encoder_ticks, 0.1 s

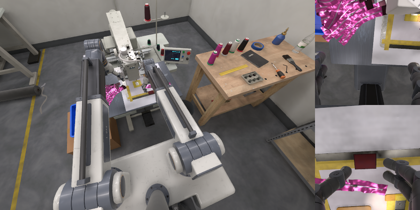R joints 0 82 137 1 -82 -90, 601 -167 847, -1 1 -100, 1 100 1, 50, tips 0 -34 145, 12 33 146, -12 33 146. L joints -9 100 151 0 -99 99, 607 81 1017, 0 0 -100, 0 -100 0, 126, tips 0 75 145, 12 -74 147, -12 -74 147. Torso joints 658. Camera 25 -23 1612, 48 -17 -86, -33 -94 0
2048,2983,137,2056,1110,1029,50,0,-34,145,12,33,146,-12,33,146,1944,3180,151,2046,917,3176,126,0,75,145,12,-74,147,-12,-74,147,658

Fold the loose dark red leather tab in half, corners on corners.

2048,2983,137,2056,1110,1028,48,0,-32,145,12,31,146,-12,31,146,1944,3180,151,2046,917,3176,126,0,75,145,12,-74,147,-12,-74,147,658
